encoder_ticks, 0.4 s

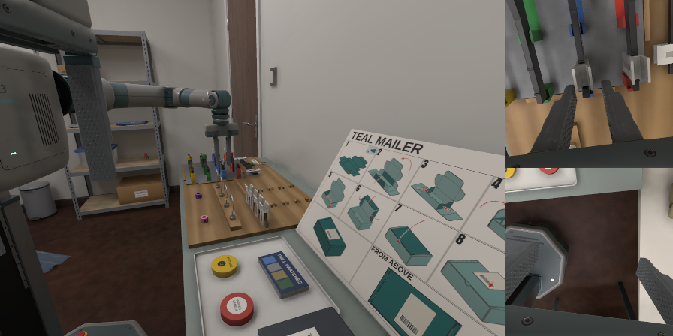R joints -17 128 20 120 122 -71 37, 456 -392 277, 0 0 -100, 0 -100 0, 128. L joints 86 64 -90 112 -93 88 -28, 540 385 83, 0 0 -100, 97 24 0, 33. Torso joints 708. Base. Camera 612 -589 352, 5 96 -29, 100 -6 -3
1857,3508,2272,3418,3437,1235,2474,128,3028,2777,1026,3320,989,3044,1726,33,708,0,0,2048

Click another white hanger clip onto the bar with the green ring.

1860,3509,2273,3417,3439,1232,2473,128,3054,2620,1018,3279,1003,3057,1841,33,706,0,0,2048
